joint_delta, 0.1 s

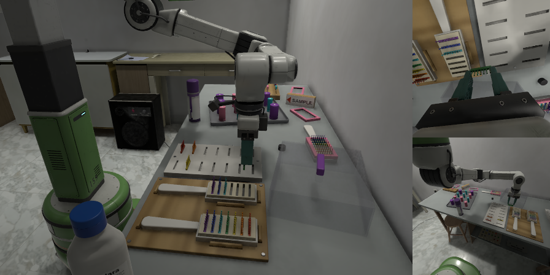R joints -4 71 87 89 -71 -93 -84, 688 -342 940, 0 0 -100, 0 100 0, 42. Torso joints 477. Base. Camera 690 -987 1314, -15 88 -45, 99 15 -3

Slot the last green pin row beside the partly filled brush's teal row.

R573500486457504503473496 B500500500
